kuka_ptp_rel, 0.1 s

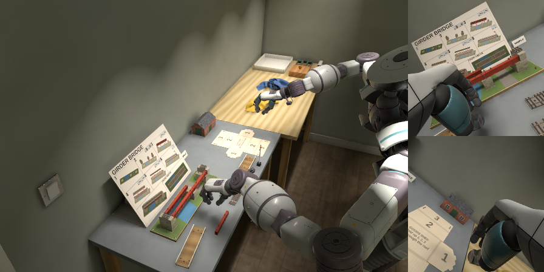R joints 101 95 -90 130 28 -51 66, 608 -498 1023, 30 -16 -94, 94 -12 32, 14, tips 21 41 153, 30 75 154, 5 75 154. L joints 104 62 -96 115 44 -45 63, 730 214 945, 11 -14 -98, -97 19 -14, 17, tips 21 -39 153, 30 -76 154, 6 -76 154. Torso joints 475. Camera 504 1187 1939, 22 -81 -55, -97 -25 -2

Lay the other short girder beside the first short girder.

R: PTP_REL {A1 0.03, A2 0.02, A3 0.04, A4 0.10, A5 0.01, A6 -0.10, A7 0.00}
L: PTP_REL {A1 0.31, A2 1.05, A3 -0.42, A4 -0.75, A5 5.92, A6 0.40, A7 -3.85}
